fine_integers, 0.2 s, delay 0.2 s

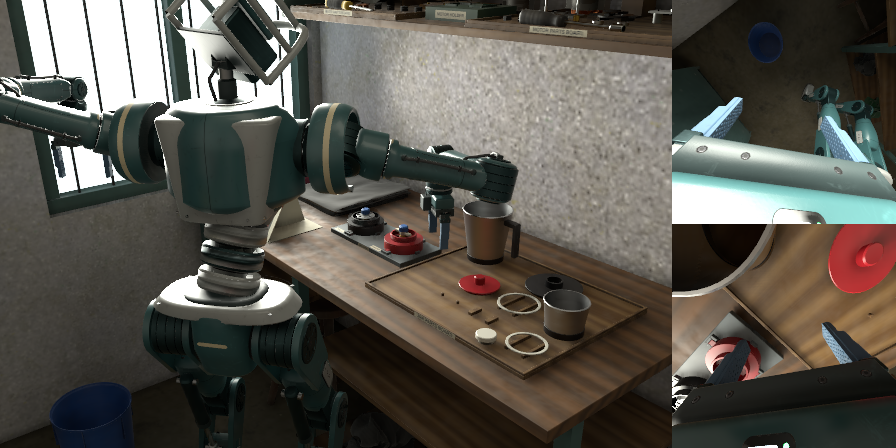R 387 -390 95, 0 0 -100, -94 -35 0, 101. L 196 476 285, -1 0 -100, 17 -99 0, 110. Base. Camera -1211 -536 779, 90 23 -38, 24 -97 -3
38673,-39030,9459,25813,-17878,-58,10144,19550,47553,28485,-31266,-2688,103,11000,0,0,0

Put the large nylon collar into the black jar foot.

31977,-46507,8404,26032,-17597,4,11000,19549,47554,28488,-31260,-2687,104,11000,-2,-17,-2
